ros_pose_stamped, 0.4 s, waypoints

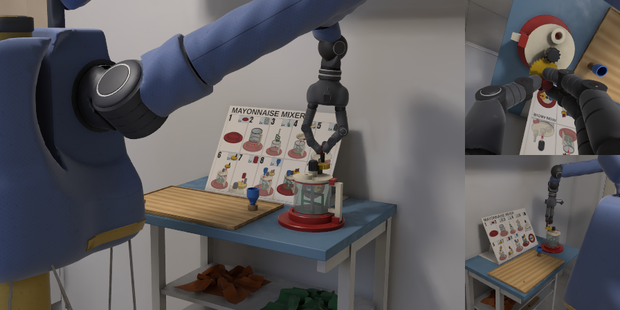R 656 -332 207, -4 6 -100, -47 88 7, 2, tips 0 -12 176, 15 9 177, -15 15 178. Camera -806 -1283 514, 74 64 -19, 66 -75 0
pose: {position: {x: 0.6559, y: -0.3322, z: 0.2069}, orientation: {x: 0.241, y: -0.970, z: -0.035, w: 0.012}}
gripper: {position: 0.0016}
thumb: {thumb_x: 0.0000, thumb_y: -0.0120, thumb_z: 0.1757}
index: {index_x: 0.0152, index_y: 0.0090, index_z: 0.1769}
middle: {middle_x: -0.0152, middle_y: 0.0152, middle_z: 0.1784}

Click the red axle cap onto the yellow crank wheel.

pose: {position: {x: 0.6556, y: -0.3325, z: 0.2065}, orientation: {x: 0.241, y: -0.970, z: -0.033, w: 0.010}}
gripper: {position: 0.0000}
thumb: {thumb_x: 0.0000, thumb_y: -0.0020, thumb_z: 0.1717}
index: {index_x: 0.0152, index_y: 0.0080, index_z: 0.1768}
middle: {middle_x: -0.0152, middle_y: 0.0030, middle_z: 0.1734}
